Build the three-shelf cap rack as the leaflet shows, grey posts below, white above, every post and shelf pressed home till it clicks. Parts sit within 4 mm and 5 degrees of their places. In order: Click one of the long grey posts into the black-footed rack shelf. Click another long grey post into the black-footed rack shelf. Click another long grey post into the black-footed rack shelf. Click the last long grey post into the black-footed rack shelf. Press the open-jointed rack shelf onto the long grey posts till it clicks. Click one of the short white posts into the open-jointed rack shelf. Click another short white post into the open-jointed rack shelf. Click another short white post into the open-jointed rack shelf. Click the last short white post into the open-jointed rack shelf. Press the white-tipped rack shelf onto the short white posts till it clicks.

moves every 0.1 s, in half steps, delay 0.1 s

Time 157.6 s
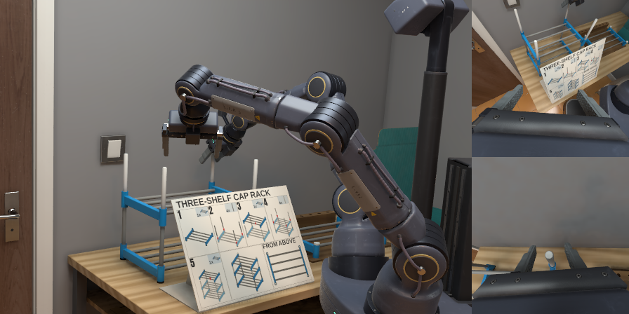C510 R485595780451571551572500569071e570524704 L481564629495576565600500508110e552533554

hold
hold
hold
R505492496
R508480491
R516456484
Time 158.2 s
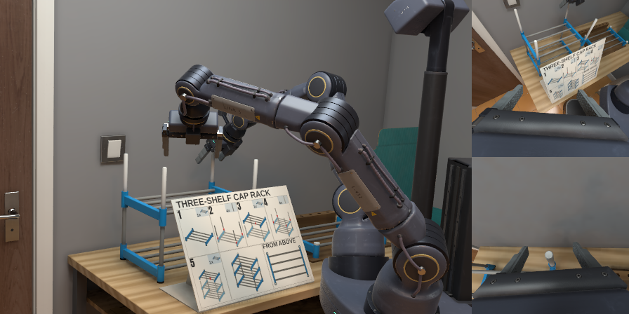C510 R485594780451571551572500569090e571523703 L481564629495576565600500508110e552533554

R525428478
R545436480501492496500
R571480492499480487500
R588524507498470482500
R589548512496468481500
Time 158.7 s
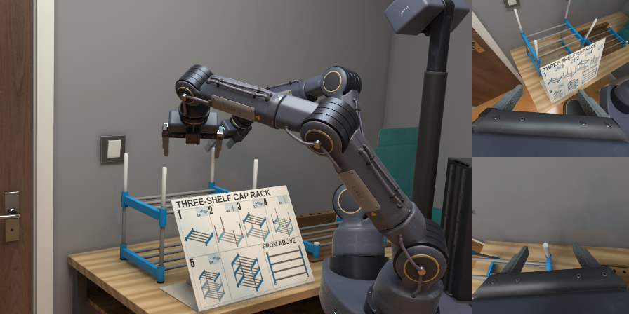C510 R497584777451574547566496575090e582519699 L481564629495576565600500508110e552533554

R591558516497466479500
R591558516499466477500
R589558515500466478500
R590558513499466480500
R591558516497466479500
